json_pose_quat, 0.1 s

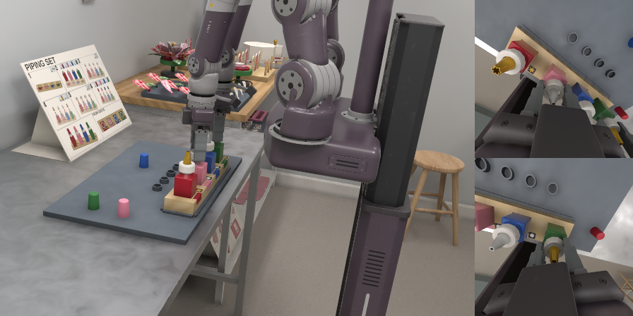R 315 -126 128, 0 0 -100, 46 -89 0, 37. L 316 44 128, 0 0 -100, 46 -89 0, 37. Base. Camera -22 1276 596, 18 -92 -35, -97 -22 10
{"right": {"position": [0.315, -0.126, 0.128], "rotation": [0.002, -0.972, -0.234, 0.002], "gripper": 0.037}, "left": {"position": [0.316, 0.044, 0.128], "rotation": [0.002, -0.972, -0.235, 0.002], "gripper": 0.037}, "base": [0.000, 0.000, 0.000]}

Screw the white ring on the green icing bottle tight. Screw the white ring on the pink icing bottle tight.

{"right": {"position": [0.315, -0.127, 0.127], "rotation": [-0.002, -1.000, 0.012, 0.002], "gripper": 0.031}, "left": {"position": [0.316, 0.043, 0.127], "rotation": [0.002, -1.000, 0.007, 0.002], "gripper": 0.031}}
